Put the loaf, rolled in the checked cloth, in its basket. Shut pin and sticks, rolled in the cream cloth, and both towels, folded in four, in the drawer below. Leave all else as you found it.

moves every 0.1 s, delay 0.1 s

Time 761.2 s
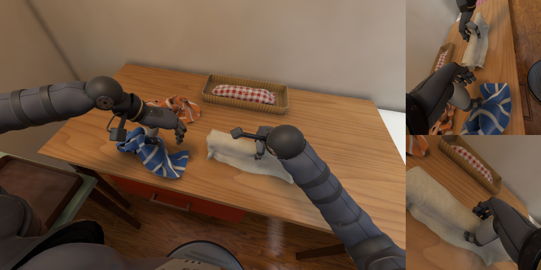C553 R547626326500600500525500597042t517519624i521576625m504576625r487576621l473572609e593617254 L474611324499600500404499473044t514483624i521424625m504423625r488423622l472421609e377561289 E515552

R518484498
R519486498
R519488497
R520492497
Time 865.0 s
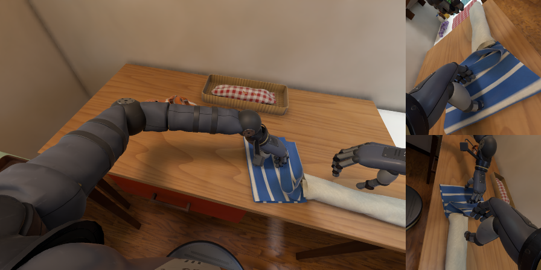C552 R595609293500600500426500568039t515520624i521574626m504574626r487575622l473577609e637558203 L556639320501600500400501502060t515491625i521416625m504416625r487415622l472413609e453583323 E515552

L497501500
L493501501500498500500
L487501503500497500500
L481501505500496500500
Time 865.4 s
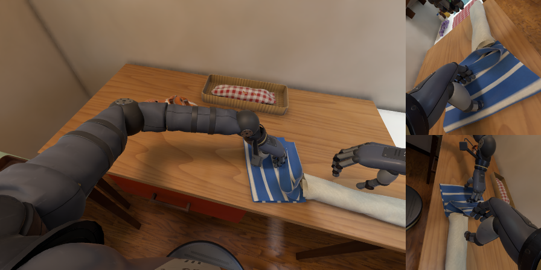C552 R595609293500600500426500568039t515520624i521574626m504574626r487575622l473577609e637558204 L555639321501600500400501500059t515490625i521416625m504416625r487415622l472413609e451583323 E515552

L478501506500494499500
L478502506500492499500
L479502505500490500500
L481502503500488500500
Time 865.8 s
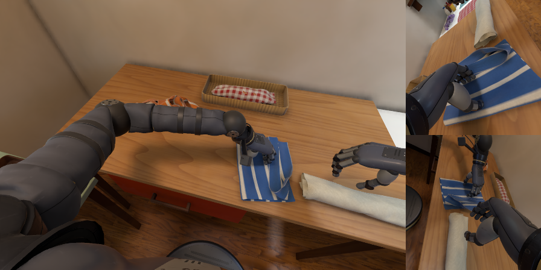C552 R595609293500600500426500568039t515520624i521574626m504574626r487575622l473577609e637558204 L546639323501600500400501491058t515489625i521416625m504416625r487415622l472413609e443584323 E515552

L482502502500488500500t500503499
L483501502500488500500
L484502502500488500500
L485502501500487500500t501502500
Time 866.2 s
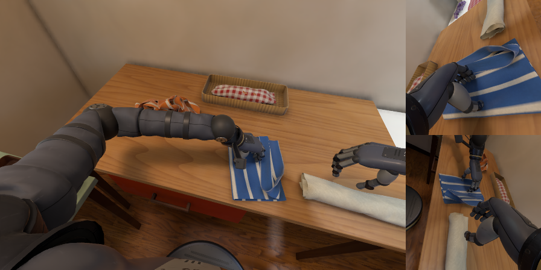C552 R595609293500600500426500568039t515520624i521574626m504574626r487575622l473577609e637558204 L539640324501600500404501473059t515490624i521416625m504416625r487415622l472413609e435586321 E515552

L485501500500487500500
L486502500500488500500
L485502500500488500500
L485502500500488500500t500503501
